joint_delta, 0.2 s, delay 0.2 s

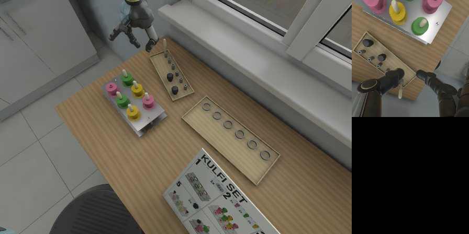R joints 17 52 11 81 -9 48 -84, 828 -130 177, -1 4 -100, 17 98 3, 26, tips 0 -26 176, 30 124 158, 0 24 178, -30 123 159. Torso joints 623. Base. Camera 304 -419 689, 42 13 -90, 26 -97 -2

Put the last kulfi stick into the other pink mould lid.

R490611494266490613478501t500500500i500500500m500500500r500503497 B500500500
